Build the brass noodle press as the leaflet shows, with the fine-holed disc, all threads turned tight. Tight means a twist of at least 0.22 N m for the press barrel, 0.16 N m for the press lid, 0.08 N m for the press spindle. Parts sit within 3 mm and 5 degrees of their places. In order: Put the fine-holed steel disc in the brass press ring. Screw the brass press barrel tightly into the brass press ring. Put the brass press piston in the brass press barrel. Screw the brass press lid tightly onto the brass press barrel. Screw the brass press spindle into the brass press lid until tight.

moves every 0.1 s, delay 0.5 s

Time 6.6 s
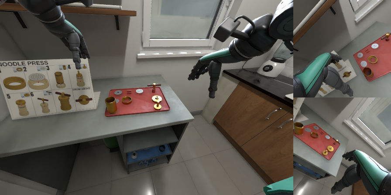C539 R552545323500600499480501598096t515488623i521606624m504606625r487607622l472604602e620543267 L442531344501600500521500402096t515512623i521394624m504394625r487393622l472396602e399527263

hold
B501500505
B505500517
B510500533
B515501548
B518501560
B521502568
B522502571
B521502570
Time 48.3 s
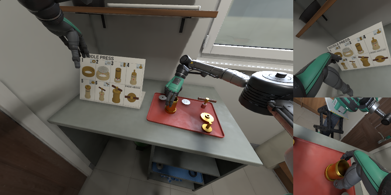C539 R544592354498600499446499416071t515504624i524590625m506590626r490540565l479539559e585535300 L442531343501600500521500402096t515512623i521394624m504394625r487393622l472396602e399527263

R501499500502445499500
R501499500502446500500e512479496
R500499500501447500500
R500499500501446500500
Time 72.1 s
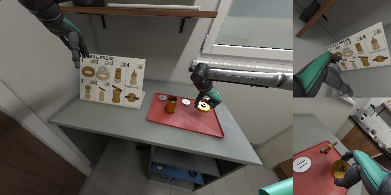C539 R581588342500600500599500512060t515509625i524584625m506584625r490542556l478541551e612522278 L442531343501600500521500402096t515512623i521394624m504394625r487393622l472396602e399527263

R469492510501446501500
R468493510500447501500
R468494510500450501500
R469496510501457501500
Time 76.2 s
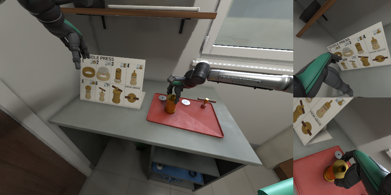C539 R543586355500600499487501599060t515509624i524584626m506584625r490543556l478541551e613524278 L442531344501600500521500402096t515512623i521394624m504394625r487393622l472396602e399528264

R500504500499554500500
R500504500498554500500
R500505500498554500500
R500504500498554500500
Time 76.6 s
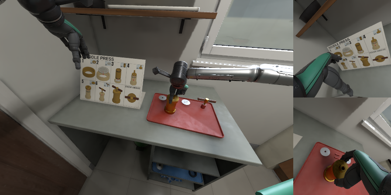C539 R543586355499600500561500579060t514509624i524584626m506584625r490543556l478541551e600521290 L442531344501600500521500402096t515512623i521394624m504394625r487393622l472396602e399528264

R500504500498554500500
R499505500499554500500
R499504500499554500500
R500503500499554501500
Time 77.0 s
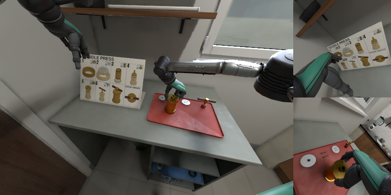C539 R543586355499600500599501514060t514509624i524584626m506584625r490543556l478541551e584522299 L442531344501600500521500402096t515512623i521394624m504394625r487393622l472396602e399528264

R500503500499554501500
R500503500499554500500
R500503501499554500500
R500502501500554501500
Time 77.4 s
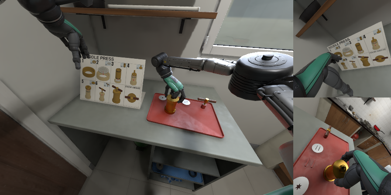C539 R543586355501600500574500432060t514509624i524584626m506584625r490543556l478541551e568525304 L442531344501600500521500402096t515512623i521394624m504394625r487393622l472396602e399528264

R501502501500554501500
R501502501499554501500
R501502501499554501500
R501502501500555501500
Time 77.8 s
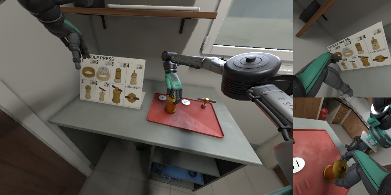C539 R543586354500600500514500401060t515509624i524584626m506584625r490543556l478541551e567527304 L442531344501600500521500402096t515512623i521394624m504394625r487393622l472396602e399528263

R501502501500555501500
R501503501499555501500
R501503501499554501500
R501503501500552501500
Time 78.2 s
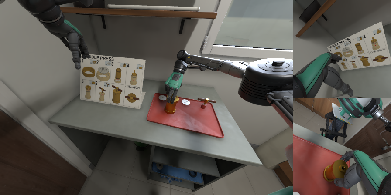C539 R543586355500600500441500419060t515509624i524584626m506584626r490543556l478541551e582528301 L442531344501600500521500402096t515512623i521394624m504394625r487393622l472396602e399528264

R501503501500544501500
R501502500500533501500
R501502500500518501500
hold
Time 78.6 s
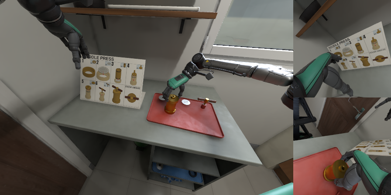C539 R543586355501600500401501485060t515509624i524584626m506584626r490543556l478541551e603526289 L442531344501600500521500402096t515512623i521394624m504394625r487393622l472396602e399528264

hold
hold
R500500500t502522497i499488499m500490498
R501500500t500499500i500499500m500499500
